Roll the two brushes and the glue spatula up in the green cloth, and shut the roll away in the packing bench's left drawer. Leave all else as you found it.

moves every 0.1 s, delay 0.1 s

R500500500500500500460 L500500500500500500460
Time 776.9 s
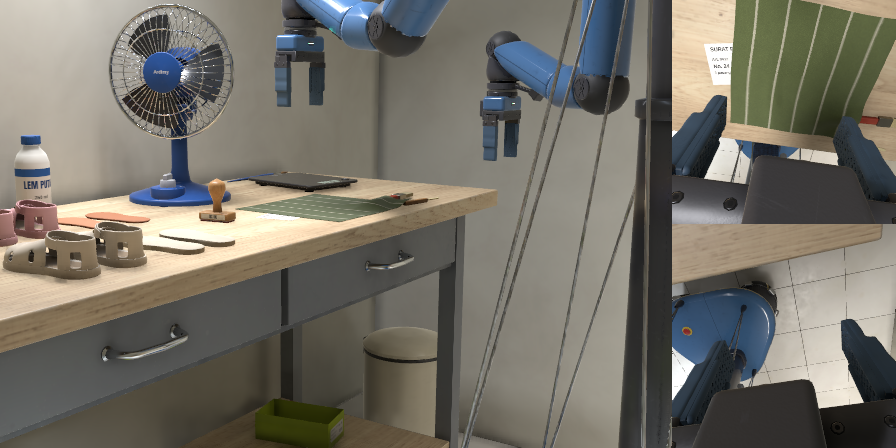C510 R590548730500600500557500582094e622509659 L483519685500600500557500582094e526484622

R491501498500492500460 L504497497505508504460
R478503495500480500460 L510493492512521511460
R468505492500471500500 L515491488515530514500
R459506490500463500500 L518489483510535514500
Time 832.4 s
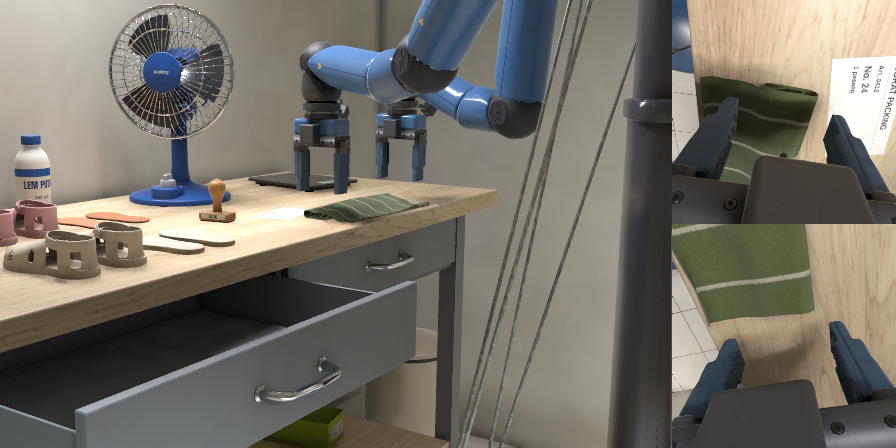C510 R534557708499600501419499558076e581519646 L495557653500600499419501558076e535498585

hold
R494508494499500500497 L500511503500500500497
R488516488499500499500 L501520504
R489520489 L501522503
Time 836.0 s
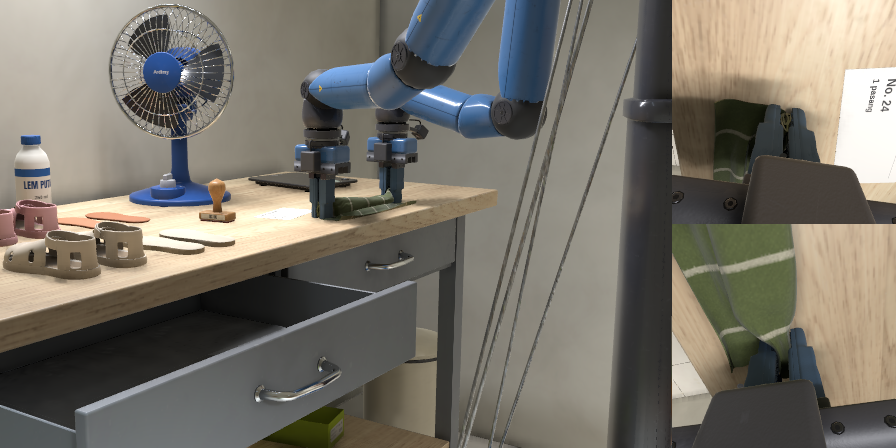C510 R530569703500600499419501559012e582519644 L495569655500600500419500559008e534496587

R500501501500500500494
R500501501501500500495
R500501501501500500495
R500501500500500500495
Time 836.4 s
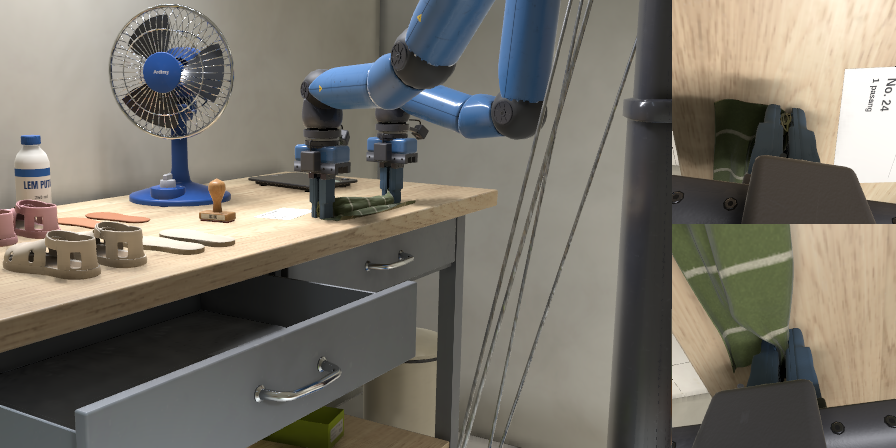C510 R530569703500600500419500559007e582519644 L495569655500600500419500559008e534496587

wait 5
R501501501
hold
hold
hold
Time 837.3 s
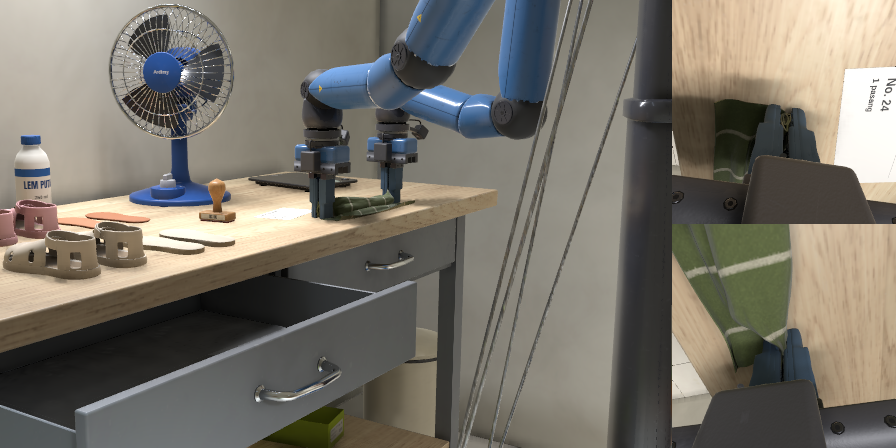C510 R530569703500600499419500558007e582519644 L495569655500600500419500559008e534496587

hold
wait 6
R500493500 L499493499
R500484499 L499484498
R499475497501500501500 L498475495
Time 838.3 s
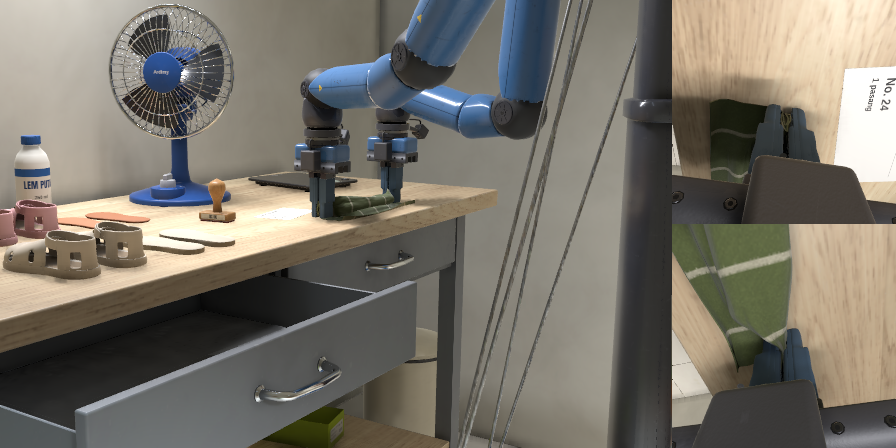C510 R530567703500600499419500559007e582519644 L495567655500600500419500559008e535497586

R498469493502500502500 L498470491
R496469490504500503500 L497470487
R496473489505500504500 L496474487
R497484493504500503500 L497485492
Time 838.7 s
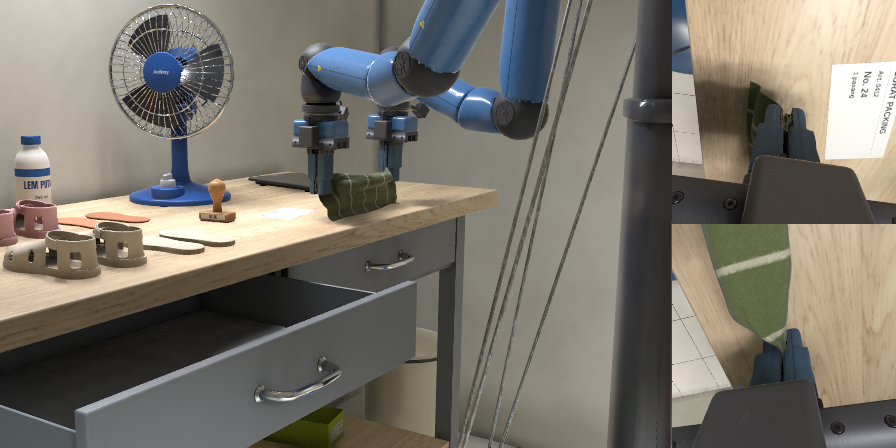C510 R528554700496600504419495558007e584519642 L494554651500600500419500559008e535500582

hold
L500500500
hold
hold
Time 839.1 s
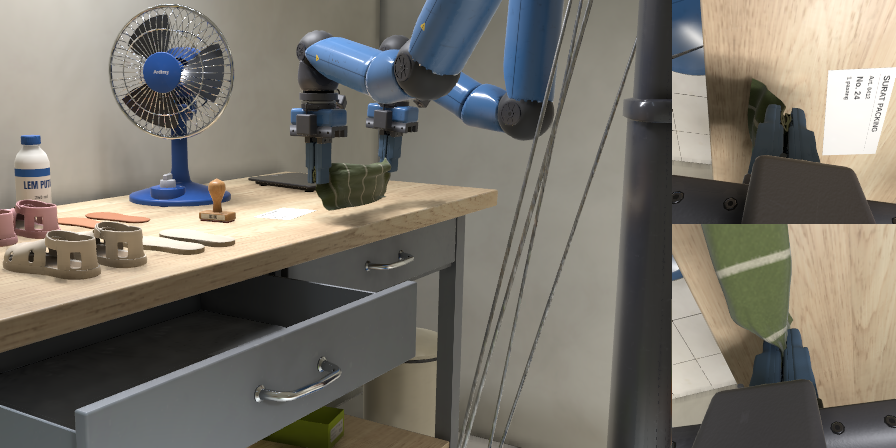C510 R528552699494600506419492558007e584519641 L493552649500600500419500559008e535500582

R501499500
hold
hold
hold
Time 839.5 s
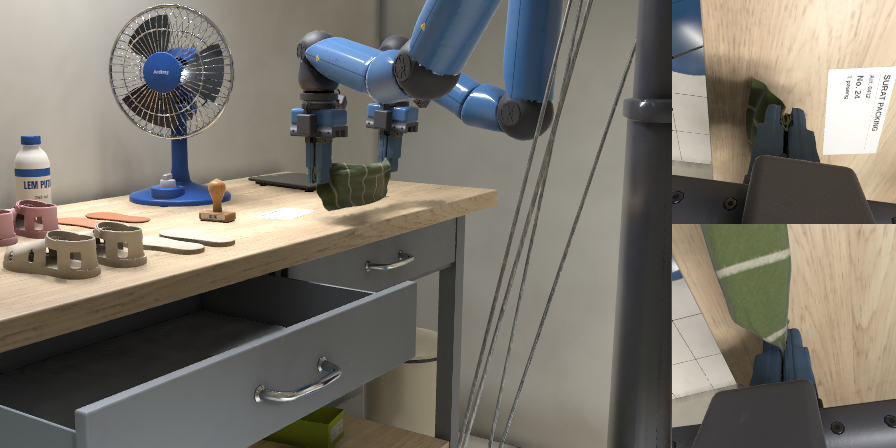C510 R528552699494600506419492558007e584519641 L493552649500600500419500559008e535500582

hold
hold
hold
hold
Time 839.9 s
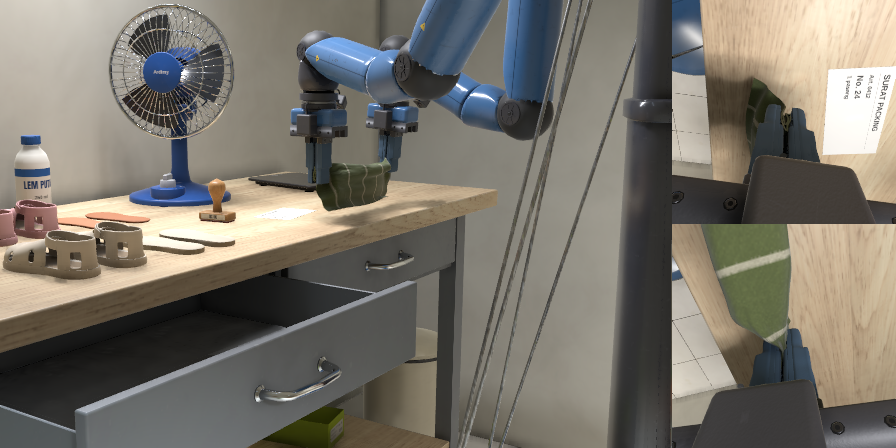C510 R528552699494600506419492558007e584519641 L493552649500600500419500559007e535500582

hold
hold
hold
hold
